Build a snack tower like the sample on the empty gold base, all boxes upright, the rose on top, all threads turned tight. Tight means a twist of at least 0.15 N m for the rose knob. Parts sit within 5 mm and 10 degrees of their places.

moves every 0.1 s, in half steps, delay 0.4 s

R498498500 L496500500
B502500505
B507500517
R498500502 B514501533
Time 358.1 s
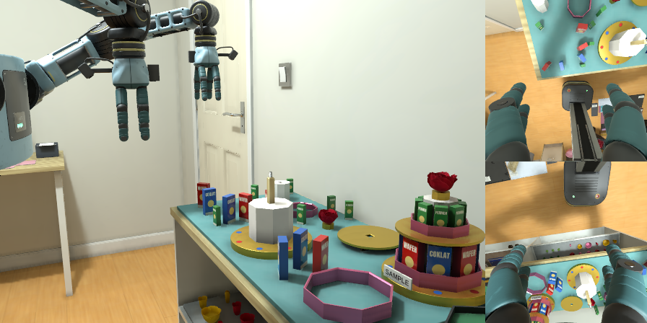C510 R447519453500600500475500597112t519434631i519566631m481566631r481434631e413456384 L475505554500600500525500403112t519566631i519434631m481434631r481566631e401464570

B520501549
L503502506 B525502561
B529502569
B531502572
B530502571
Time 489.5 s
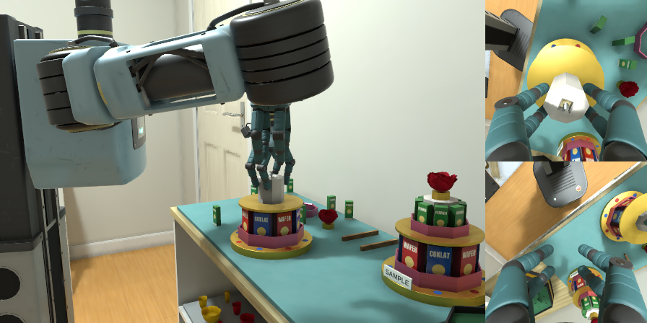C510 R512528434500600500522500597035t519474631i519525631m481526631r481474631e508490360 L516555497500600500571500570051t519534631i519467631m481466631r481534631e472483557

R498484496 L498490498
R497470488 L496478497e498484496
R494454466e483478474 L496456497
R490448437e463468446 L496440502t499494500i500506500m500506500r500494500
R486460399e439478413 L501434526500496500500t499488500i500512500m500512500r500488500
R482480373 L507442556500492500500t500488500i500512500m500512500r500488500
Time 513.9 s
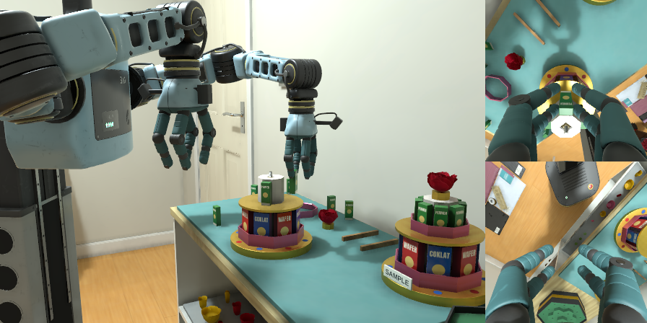C510 R475529428500600500547500588035t519474631i519525631m481526631r481474631e437492364 L533548490500600500463500407015t518516631i519484631m481483631r481517631e490484553

hold
Lr500493498
L497498504m500507498
Lm500508498
hold
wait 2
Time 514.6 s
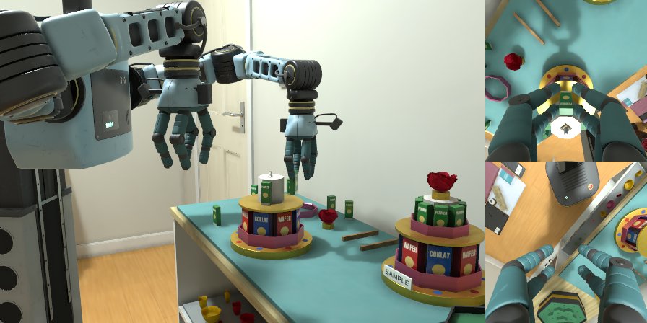C510 R475528428500600500547500588035t519474631i519525631m481526631r481474631e437492364 L533548490500600500463500407015t518516631i519484631m481483631r481517631e490484553

L494510503501500506500m500508498r500492497
L488522503501498510500
L483528506501498512500
L481528508501498510500m500509497r500492497
L483520508
L485514508
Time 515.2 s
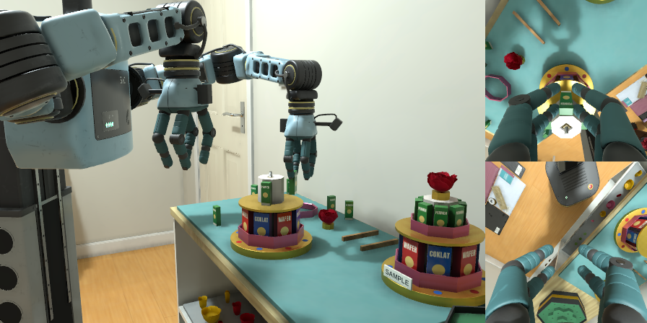C510 R474528428500600500547500588035t519474631i519525631m481526631r481474631e437492364 L532549490499600500463500407015t518516631i519484631m481483632r481517631e490484553

L489508505r500491497
L491506505t500506500i500494500m500504497r500497498
Lt500509500i500491500m500499497r500502498
Lm500497498r500503498
Lm500496499r500504499
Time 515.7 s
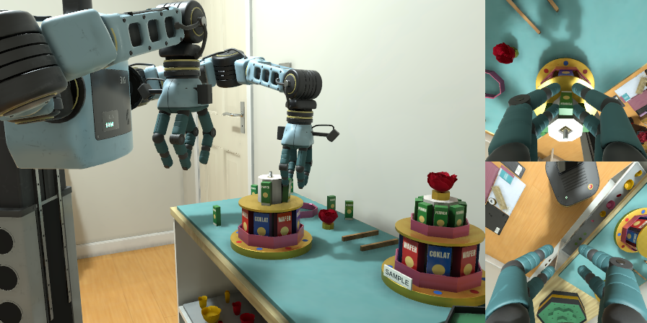C510 R475528428500600500547500588035t519474631i519525631m481526631r481474631e437492364 L529554491493600501464498407015t518516631i519484631m481483632r481517631e491487554

Lm500495500r500504500
Lm500495501r500505501
hold
Lm500497501r500503501
hold
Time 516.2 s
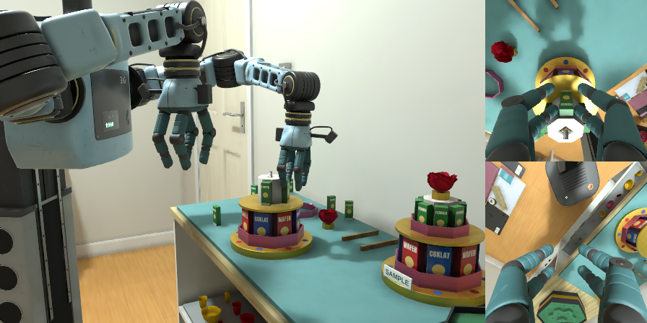C510 R475528428500600500547500588035t519474631i519525631m481526631r481474631e437492364 L529554491493600501464498407033t518524631i519476631m481480629r481521629e491487554

hold
L502488500500500498500
L506476497500500496500
L513454494499502490500
L518438498499502488500
L513436525499494490500
L503448560499482494500
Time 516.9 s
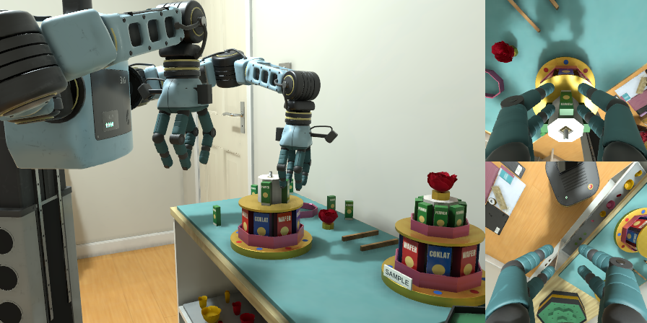C510 R475528428500600500547500588035t519474631i519525631m481526631r481474631e437492364 L529553491494600501464499407033t518525631i519475631m481475631r481525631e490486554

L488474600500466498500
L476500630500454498500
L465522645500448500500e453498623
L460534652500446500500
L458540650502444502500
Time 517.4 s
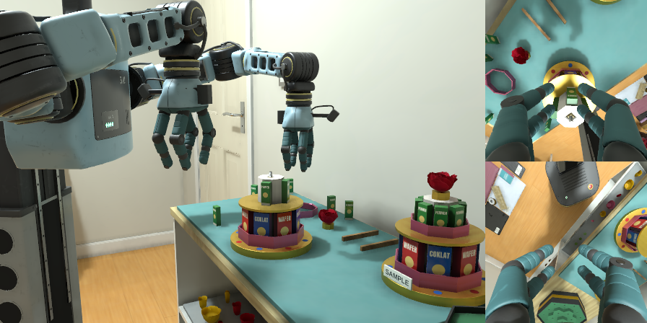C510 R475529428500600500547500588035t519474631i519525631m481526631r481474631e437492364 L531543495500600500468500405033t518525631i519475631m481475631r481525631e489482557

L458544648502444502500
L458546648502444502500
L458548648500444502500
L456548648500444502500
L456548648500444502500
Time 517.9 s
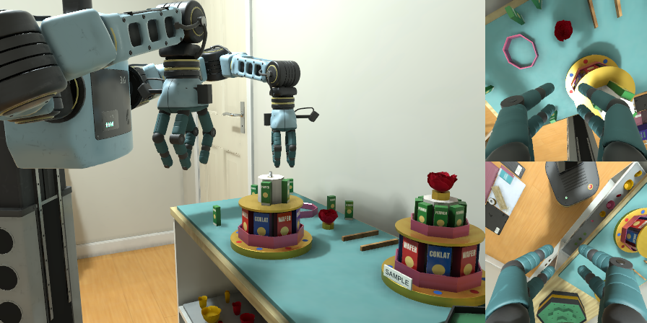C510 R474528428500600500547500588035t519474631i519525631m481526631r481474631e437492364 L524549527501600500507500400033t518525631i519475631m481475631r481525631e476483586

L456550648502444502500
L455550646502444502500
L455552646502444502500
L459552644502446502500
L461550630502450502500
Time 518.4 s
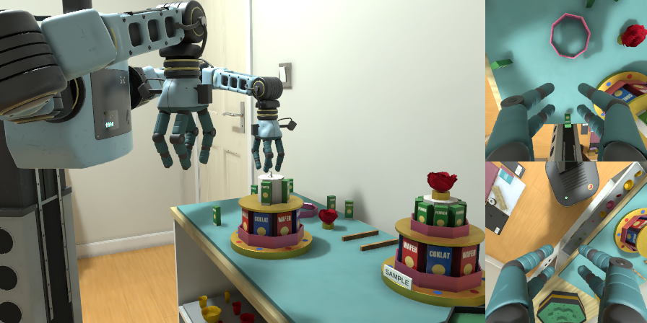C510 R475528428500600500547500588035t519474631i519525631m481526631r481474631e437492364 L517557553500600499541499409033t518525631i519475631m481475631r481525631e461490601

L467546611502458502500
L474540584502472500500
L481532559502484500500
L488520534
hold
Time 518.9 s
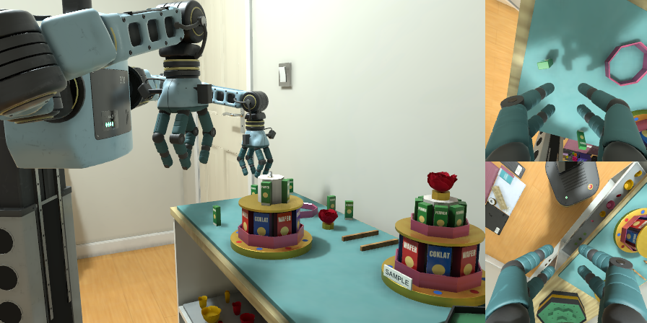C510 R474528428500600500547500588035t519474631i519525631m481526631r481474631e437492364 L509567581500600499571500430033t518525631i519475631m481475631r481525631e441499611

hold
hold
hold
hold
hold
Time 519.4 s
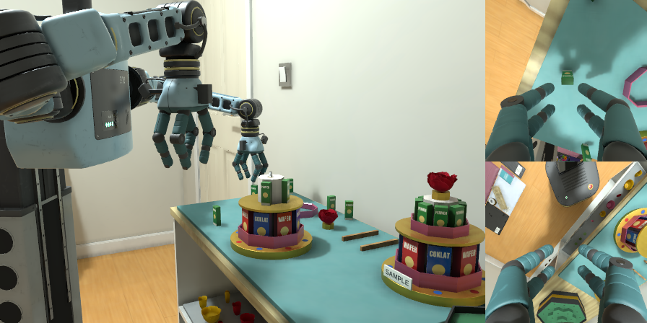C510 R475528428500600500547500588035t519474631i519525631m481526631r481474631e437492364 L506572591500600500578500437033t518525631i519475631m481475631r481525631e434502612

hold
L500498496
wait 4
L498514498500498500500
L498528498500496500500
L498540498
L500540498t500497500i500503500m500503501r500497501
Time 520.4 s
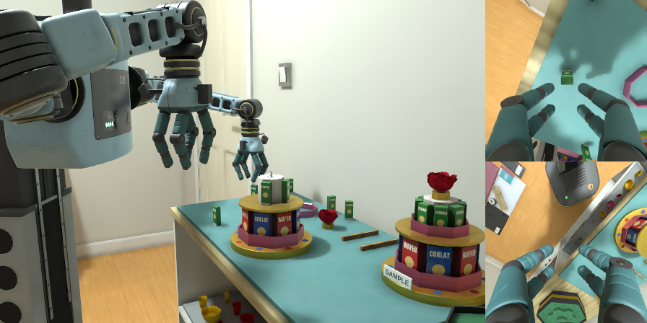C510 R475528428500600500547500588035t519474631i519525631m481526631r481474631e437492364 L506572591500600500578500437033t518525631i519475631m481475631r481525631e434502612

L498534498t500496499i500505499m500504499r500496499
L498524498t500495500i500504500m500504500r500496500
L498514498t500495500i500505500m500505500r500495500
Lt500496500
Lt500497500i500504500m500504500r500496500
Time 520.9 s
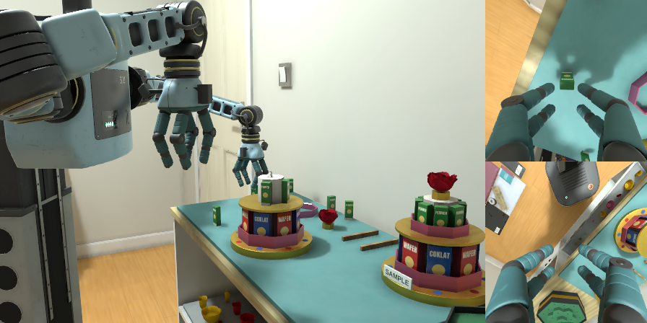C510 R475528428500600500547500588035t519474631i519525631m481526631r481474631e437492364 L506579590499600500579501438029t518522631i519477631m481477631r481523631e436502612

Lt500498499i500503499
Lt500494498i500508497m500507497r500493497
Lt500491496i500513495m500512495r500488495
Lt500491497i500514495m500512496r500488496
Lt500491497i500514495
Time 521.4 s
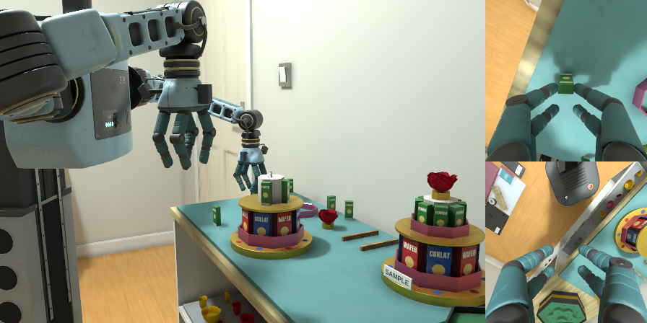C510 R475528428500600500547500588035t519474631i519525631m481526631r481474631e437492364 L506581590499600500579500438020t518518631i519482631m481482631r481518631e437502612

L498490500
L497480494500502498500m500502499r500498499
L494462470500512498500t500493498i500512496m500501500r500499500
L492448438500524500500i500511496m500499500r500501500
L490438404500540500500t500494498
